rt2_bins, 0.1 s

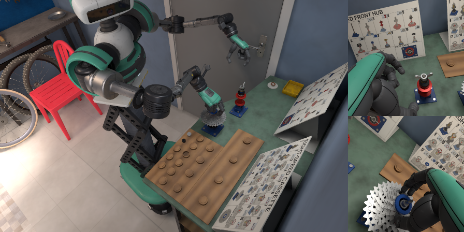R 448 -2 143, 2 -1 -100, 93 -37 2, 45, tips 15 16 124, 24 75 125, 6 77 125, -10 41 61, -21 39 56. L 525 214 272, -8 -42 -90, -98 19 -1, 40, tips 15 -9 117, 15 -85 118, 6 -43 75, -9 -40 66, -21 -39 60. Base. Camera 567 -792 995, -26 62 -74, 95 28 -10

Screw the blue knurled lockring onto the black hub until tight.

0 128 128 128 128 128 167 139 128 129 128 128 128 128 128 128 128 128 128 128 128 128 128 128 128 128 128 128 128 148 128 128 128 128 128 128 128 128 128 128 128 128 128 128 128 128 128 128
